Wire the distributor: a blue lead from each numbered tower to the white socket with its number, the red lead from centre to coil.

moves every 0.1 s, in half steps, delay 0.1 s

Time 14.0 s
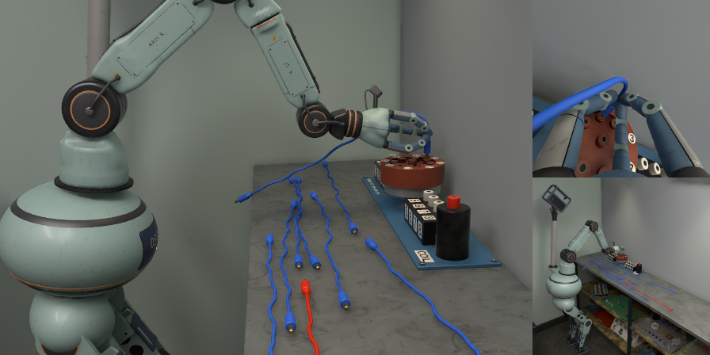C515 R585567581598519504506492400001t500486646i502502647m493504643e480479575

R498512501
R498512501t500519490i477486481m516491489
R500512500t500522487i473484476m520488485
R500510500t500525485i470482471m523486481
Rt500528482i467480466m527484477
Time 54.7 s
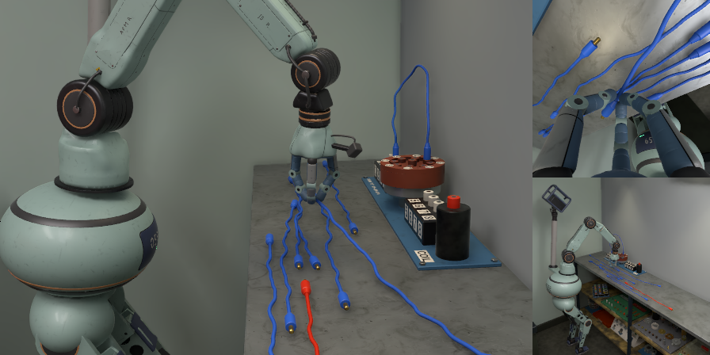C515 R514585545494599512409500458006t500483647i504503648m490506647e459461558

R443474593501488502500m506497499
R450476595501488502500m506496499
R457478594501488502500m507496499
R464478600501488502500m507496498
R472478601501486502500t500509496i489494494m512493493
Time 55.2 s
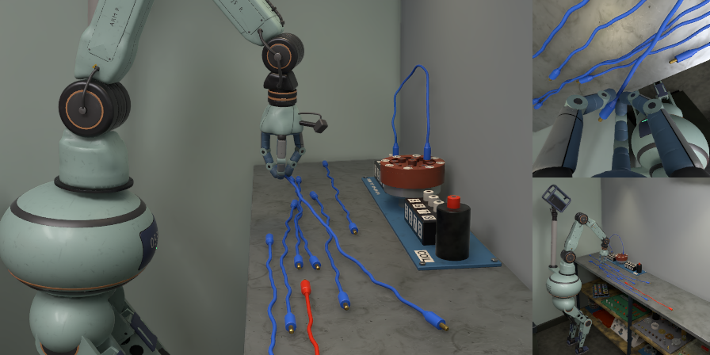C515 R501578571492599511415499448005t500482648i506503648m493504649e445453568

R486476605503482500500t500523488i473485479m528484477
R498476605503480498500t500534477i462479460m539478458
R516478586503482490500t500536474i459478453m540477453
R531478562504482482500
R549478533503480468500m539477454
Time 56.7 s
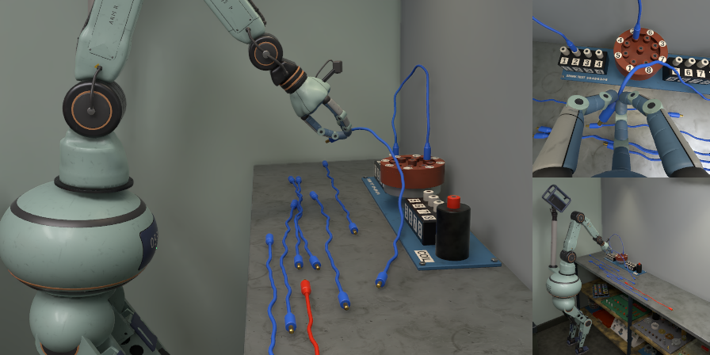C515 R545562585572569508480531407001t500485646i505502647m496502647e444453573

R585486472472484451500
R583486473470486452500
R580488473470490452500
R579490474472492454500
R578496477472494458500
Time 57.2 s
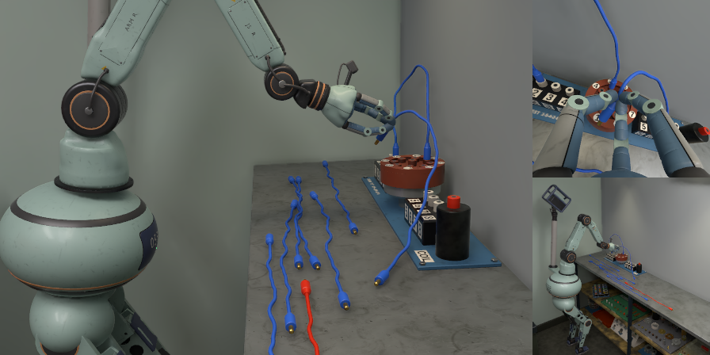C515 R567558577594534504501509400000t500485646i505502647m496502647e462463572

R574504481476496463500
R564514488482498474500
R551520493489500483500
R534522499t500533477i461478457m538478458
R520522500t500530480i463480463m535480463
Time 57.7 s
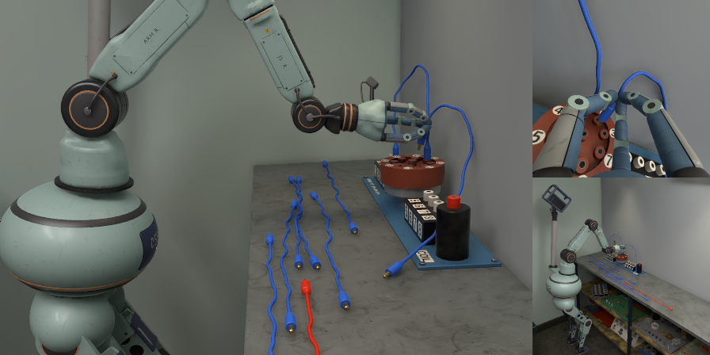C515 R583561574599514502503494400000t500485646i505502647m496502647e477476572

R510516500t500525485i468483472m530483472
R503510500t500519489i474486480m524486480
Rt500518491i477487483m522487483
Rt500518491
R500500500
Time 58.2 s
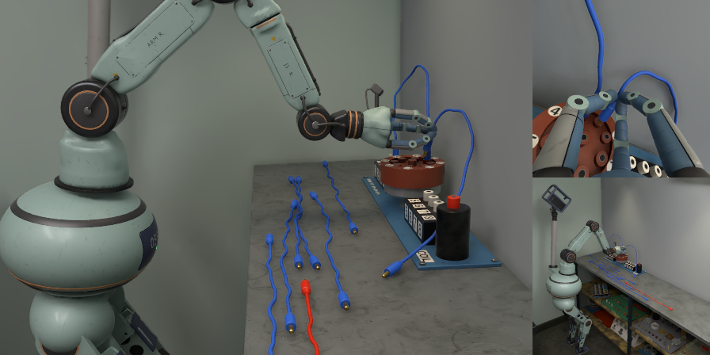C515 R584563574599514502503494400001t500485647i505502647m495503647e479478572

hold
hold
hold
hold
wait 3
Rt500519490i476487482m523487482
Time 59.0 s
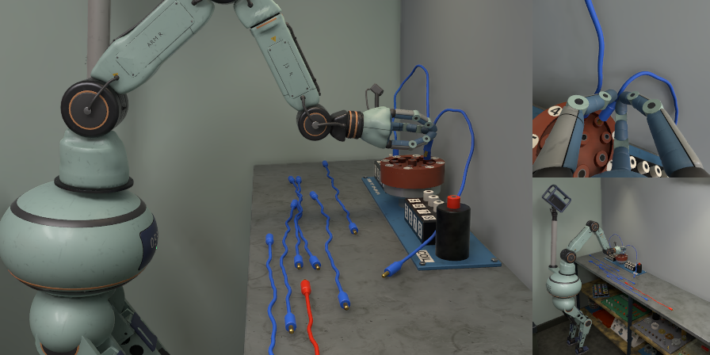C515 R584563574599514502503494400002t500485647i505502647m495503647e479479572

Ri475487481m524487481
Rt500520489i474486480m524486480
Rt500521489i474486479m525486479
Rt500521488i473485478m526485478
R500502500501500494500
R499502498500500487500
R500506497500500480500
R500508497500500474500
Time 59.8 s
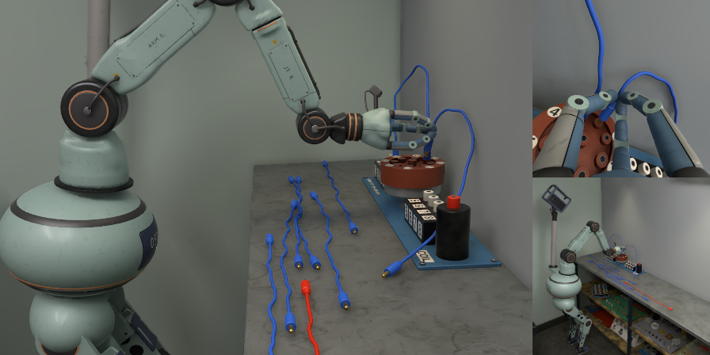C515 R584563574600508502503494400001t500485647i505502647m495503647e482482572

R499510498500500474500
R498508497501500479500
R499504498500500487500
hold
R500500500
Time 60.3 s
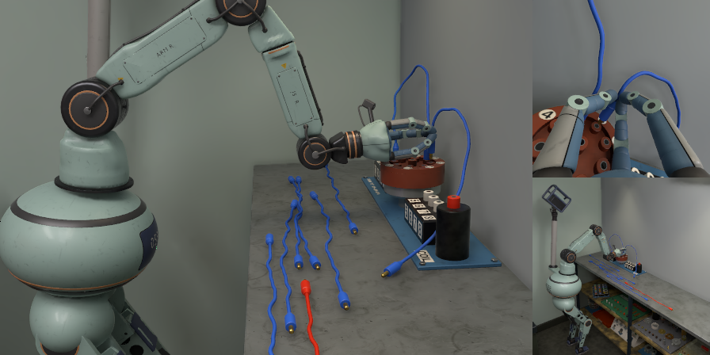C515 R584565574600491502502494400001t500485647i505502647m495503647e488490572

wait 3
Rt500522488
Ri472485477m527485477
Rt500523487i472484476m527484476
Ri471484475m528484475
Rt500524486i470483474m529483474
hold
hold
R496500501
R494502502503500500500
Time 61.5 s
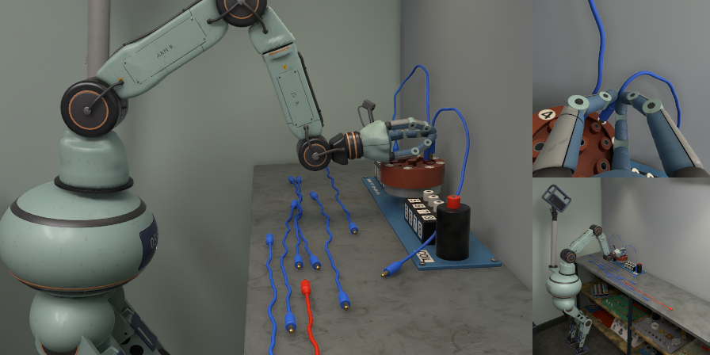C515 R584565574600490502502494400001t500485647i505502647m495503647e488490572

R496506501
R500510500500500500500
R506510498
R509510498
R504514499
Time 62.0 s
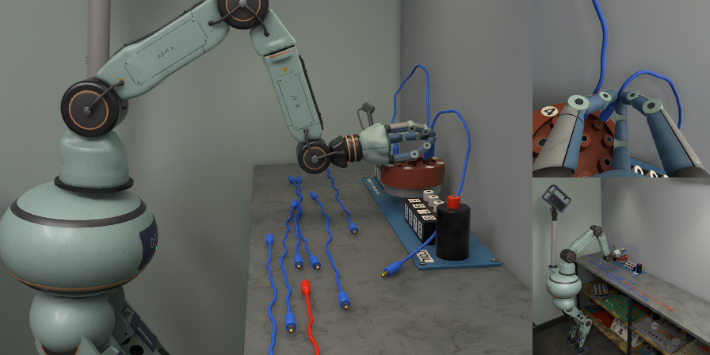C515 R584567573600490502502495400001t500485647i505502647m495503647e489492572

R500514500
R497512500t500525485i469483472m530483472
R497514500t500529482i465481467m534481467
Rt500531479i463479461m536479462
R498512501t500534475i460478455m539478456
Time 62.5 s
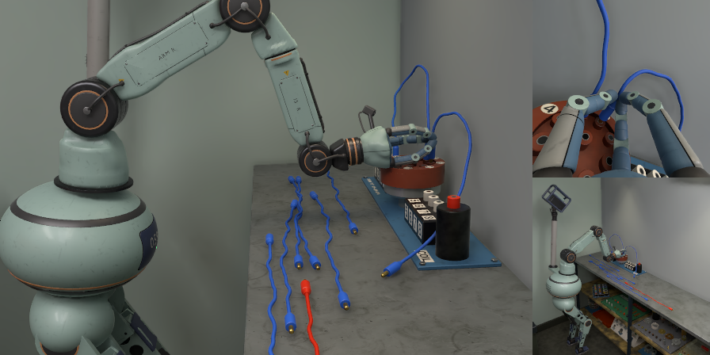C515 R584568573600491502501495400001t500485647i505502647m496503647e489493572

Ri460477453m539477454
Rt500534475i460477454
hold
hold
hold
hold
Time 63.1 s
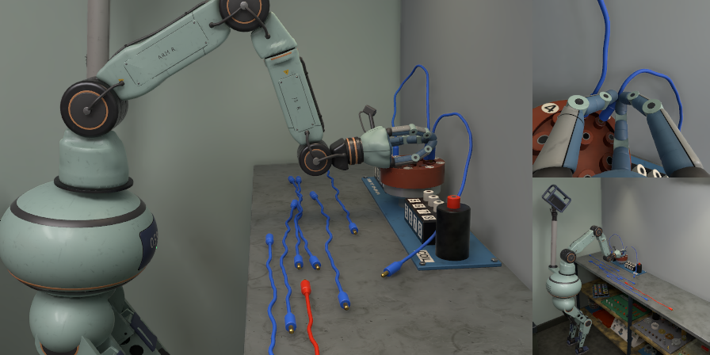C515 R585568573600492502502495400000t500485646i505502647m496502647e489493572

R500504500t500531478i463479460m536479461
R501498502t500518489i479489481m520489481
R501498502t500501498i503503496m496502496
Rt500494501i513508500m487508500
Rt500493501i515508501m486507501
Rt500493501i513507502m488506502
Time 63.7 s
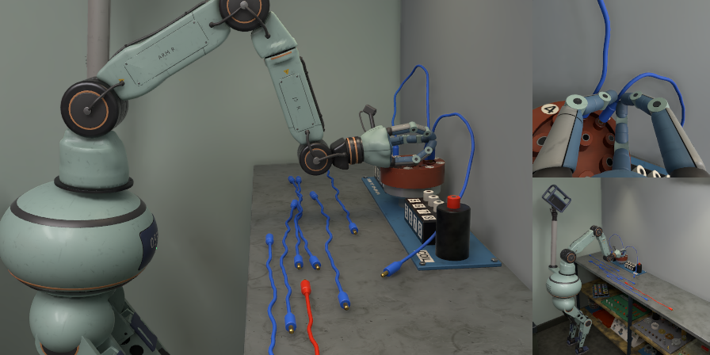C515 R585568574600491502502495400013t500483646i511507645m489507645e489493572

Rt500498500i505502501m495502501
Ri501500500
R493504498t500501500i499499500m496501501
R486504498t500501500
R478506497
